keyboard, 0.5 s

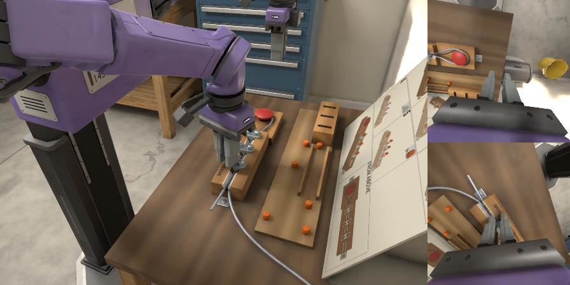R 6 408 491, 0 100 0, -72 0 70, 12. L 152 329 809, 0 100 0, 43 0 90, 20. Base. Camera 472, -3 60 80, 100 5 0

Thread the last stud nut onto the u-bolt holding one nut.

R> a1 w10 e56 x12
